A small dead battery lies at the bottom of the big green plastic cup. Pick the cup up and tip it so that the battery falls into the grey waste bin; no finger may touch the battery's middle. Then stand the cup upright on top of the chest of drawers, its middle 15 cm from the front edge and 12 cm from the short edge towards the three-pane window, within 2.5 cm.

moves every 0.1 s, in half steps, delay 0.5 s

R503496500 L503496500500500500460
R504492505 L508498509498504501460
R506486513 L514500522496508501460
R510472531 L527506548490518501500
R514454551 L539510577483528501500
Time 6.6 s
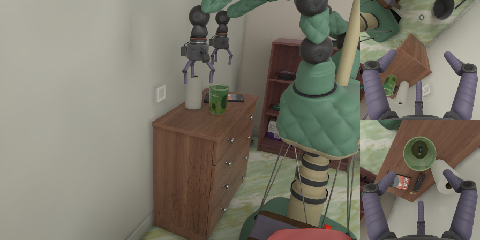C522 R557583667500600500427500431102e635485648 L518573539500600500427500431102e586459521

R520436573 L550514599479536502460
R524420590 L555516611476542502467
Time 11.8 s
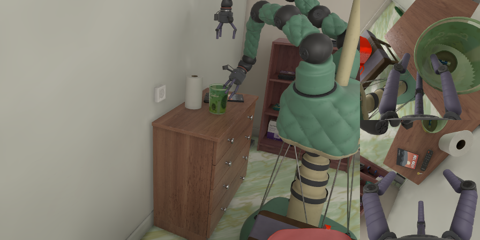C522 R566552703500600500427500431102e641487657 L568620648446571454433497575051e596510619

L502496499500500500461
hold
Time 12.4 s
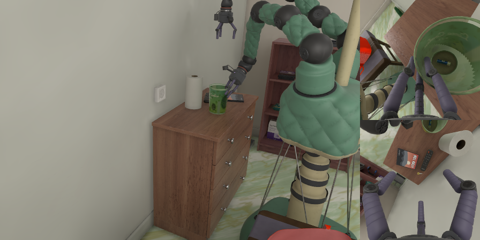C522 R566552703500600500427500431102e641487657 L567620648446570454434497575013e596510619

hold
L500488497
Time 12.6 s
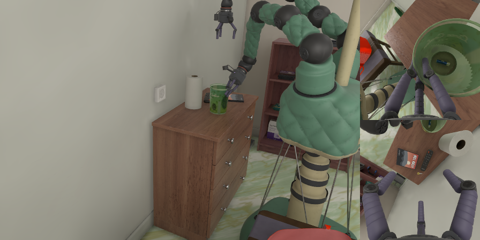C522 R566552703500600500427500431102e641487657 L568620648446570454434497575012e596510619

L500474497
L500452497
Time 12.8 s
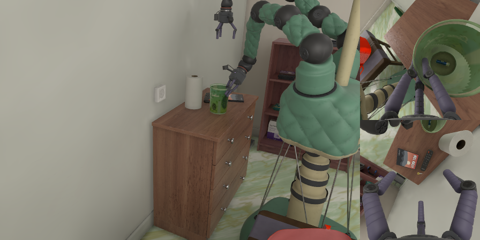C522 R566552703500600500427500431102e641487657 L568620648446571455433497575011e596510619

R502496496 L502434499
L502434499
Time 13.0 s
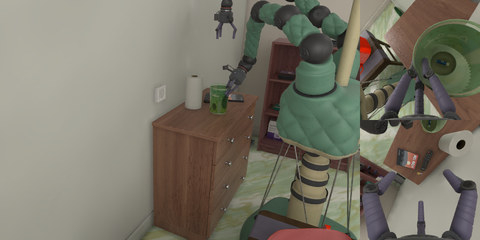C522 R566552703500600500427500431102e641487657 L568620648446571455433497575011e596510619

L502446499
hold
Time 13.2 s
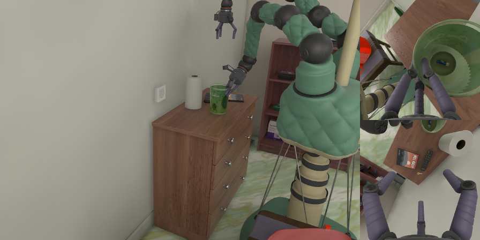C522 R566552703500600500427500431102e641487657 L568620648446570454434497575010e596510619

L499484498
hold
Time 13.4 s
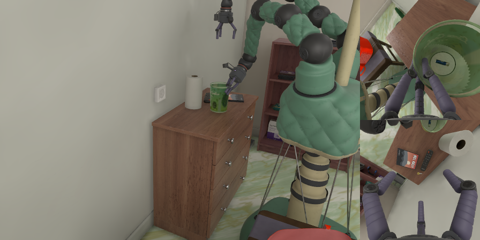C522 R566552703500600500427500431102e641487657 L568616648446571454434498575011e596508618

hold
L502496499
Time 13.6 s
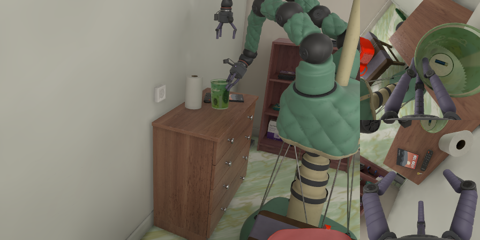C522 R566552702500600500427500431102e641487657 L568610648446571454434497575013e597503617

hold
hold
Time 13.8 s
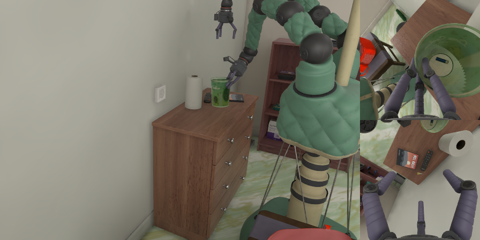C522 R566552702500600500427500431102e641487657 L568608648446571454434497575013e597501616

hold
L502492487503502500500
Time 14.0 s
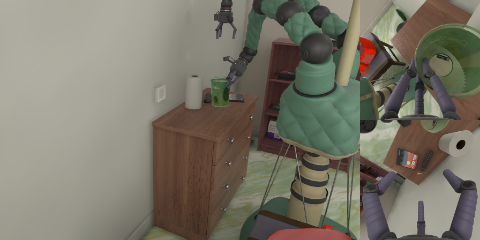C522 R566552703500600500427500431102e641487657 L567608648446570454434498575013e597501616

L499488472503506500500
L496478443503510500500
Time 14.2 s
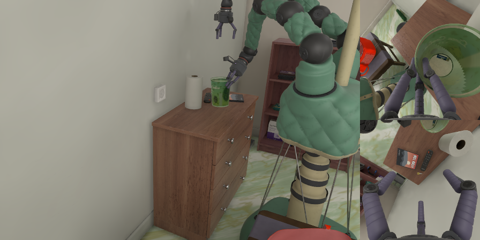C522 R566552702500600500427500431102e641487657 L567608648446570454434498575013e597501616

L491472416503514500500
L486466391503518497500
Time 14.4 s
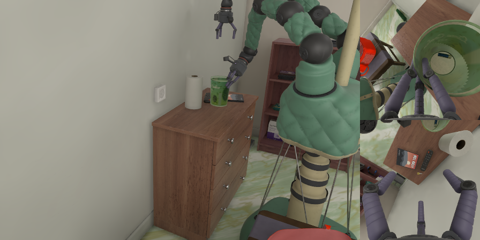C522 R566552702500600500427500431102e641487657 L568608648446570454434498575011e597501616

L480462375500522494500
L473462366497522490500
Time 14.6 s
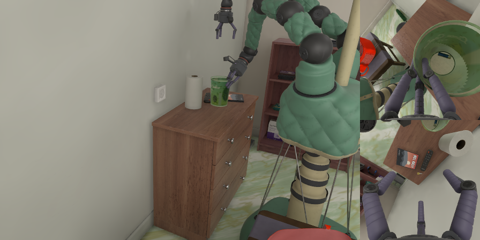C522 R566552703500600500427500431102e641487657 L568607648446571455434497575010e597500616

L466466364492522488500e453430401
L461470365490520485500
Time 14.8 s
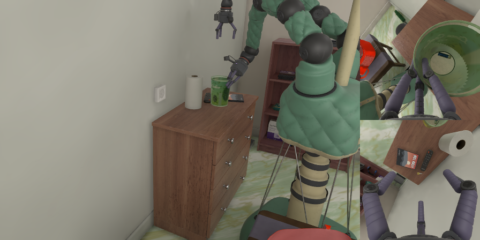C522 R566552703500600500427500431102e641487657 L567606643444571457437497577010e596497613

L457472366487520485500
L453472367484518482500
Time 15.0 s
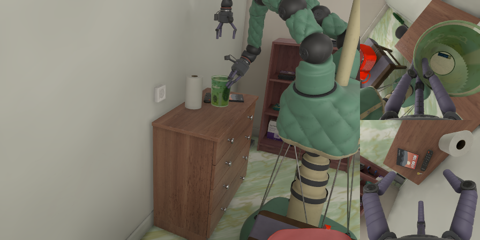C522 R566552702500600500427500431102e641487657 L566603633442572461441496581010e594491607

L448474368482518481500
L445478371480518480500
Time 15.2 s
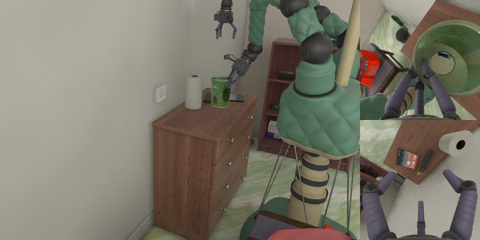C522 R566552702500600500427500431102e641487657 L563600622442574465447499585010e591483598

L441482372479518481500
L438486371477518483500
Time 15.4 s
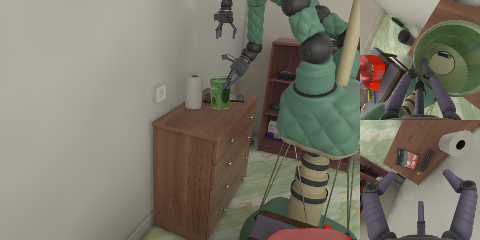C522 R566552702500600500427500431102e641487658 L559598610443575466453504588010e587478590

L435488371477518483500
L432492374477518483500
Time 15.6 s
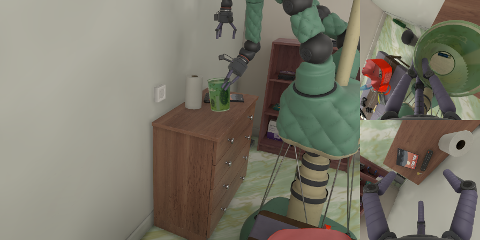C522 R565552702500600500427500431102e641487658 L555596599446577466458511590010e583474580

L431496375476518484500
L429500376476516484500
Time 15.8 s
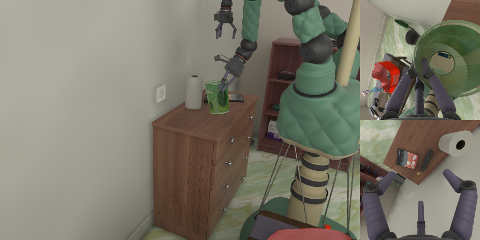C522 R565552702500600500427500431102e641487658 L550595588449578464464518592010e580471570

L429502376474516485500
L428506378476516487500
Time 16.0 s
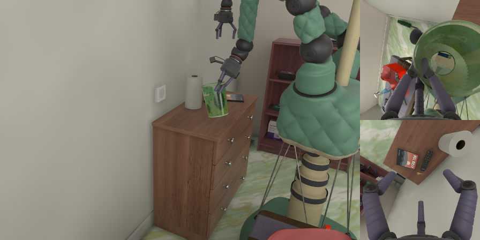C522 R565552702500600500427500431102e641487658 L544594577451578462471526592010e577469561

L428508378476516487500
L426512379476516487500
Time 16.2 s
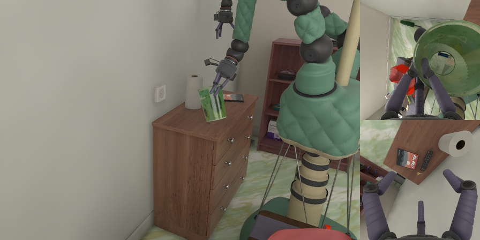C522 R565552702500600500427500431102e641487658 L538594566453578459477534591010e575468553

L426516379477516488500
L425518380475516489500
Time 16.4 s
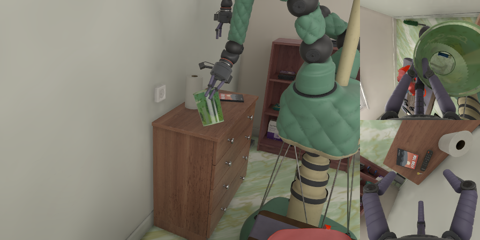C522 R565552702500600500427500431102e641487658 L532594555455578456484542590010e573468546

L426522382475516489500
L426524382475516489500
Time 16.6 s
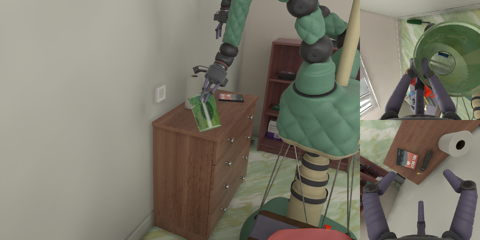C522 R565552702500600500427500431102e641487658 L525595545456576452490549587010e571469540

L426526382477516491500
L426528382477516491500
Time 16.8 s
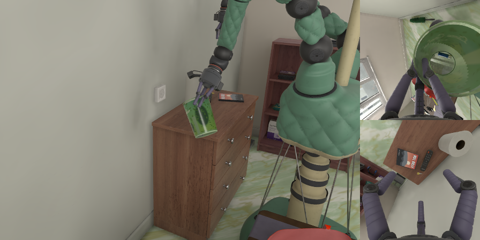C522 R565552702500600500427500431102e641487658 L519596534457574449497555583010e569471536

L429532382475514492500
L429534382475514492500
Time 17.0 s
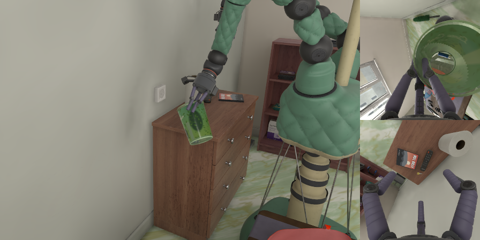C522 R565552702500600500427500431102e641487658 L512599524457572446502561579010e566474531

L430538384476514494500
L429538385476516494500
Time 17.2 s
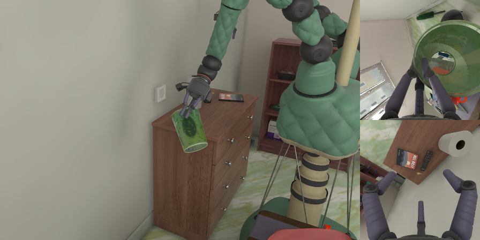C522 R565552702500600500427500431102e641487658 L506601514456570443508566574010e563478528

L431542385475516495500
L433544384475514495500
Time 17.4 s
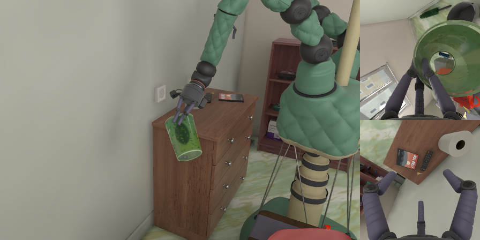C522 R565552702500600500427500431102e641487658 L499604503455567440514571569010e560482524

L433546384472514495500
L434546385471514496500
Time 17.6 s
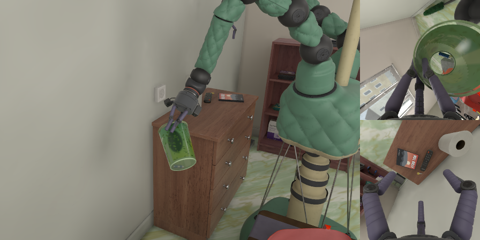C522 R565552702500600500427500431102e641487658 L493607493455563437518575563010e557487520

L435548390468516496500
L438550396464514494500
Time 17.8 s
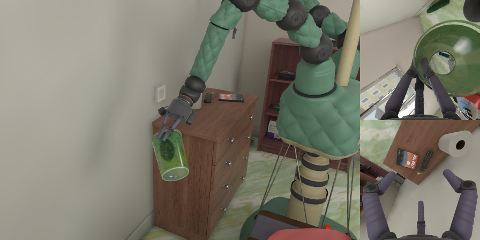C522 R565552702500600500427500431102e641487658 L487611483453560435522579557010e554494516

L441546406459514495500
L452540428455512496500
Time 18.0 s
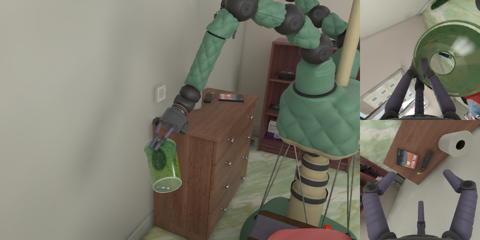C522 R565552702500600500427500431102e641487658 L481615473451556433526583550010e551501512

L461530454452510496500
L474520485452506496500
